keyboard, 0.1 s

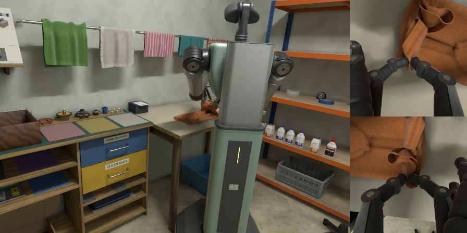R 345 417 1775, -32 90 31, 57 -8 82, 1, tips 0 -12 144, 23 80 144, 0 7 144, -23 80 144. L 260 417 1855, 22 98 -2, -51 9 -86, 1, tips 0 12 144, 23 -84 143, 0 -7 144, -23 -83 143. Base. Camera 1286, 2 29 96, 100 -6 0

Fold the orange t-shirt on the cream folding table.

R> r2 x1 L> r2 x1
